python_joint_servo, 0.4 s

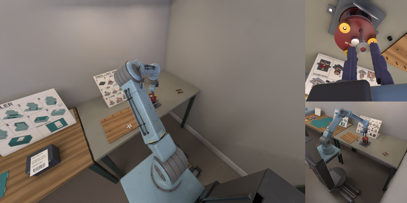R joints -1 49 -54 90 23 75 52, 540 -283 969, 0 1 -100, -67 74 0, 21. Torso joints 521. Base. Camera 5 134 1512, 57 -44 -70, -61 -79 0
arm.servo_j([-0.022, 0.862, -0.951, 1.573, 0.394, 1.317, 0.916])
arm.gripper.move(0.021)
torso.move(0.521)
base.move(0.000, 0.000, 0.000)

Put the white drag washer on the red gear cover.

arm.servo_j([-0.023, 0.867, -0.948, 1.577, 0.402, 1.308, 0.917])
arm.gripper.move(0.014)
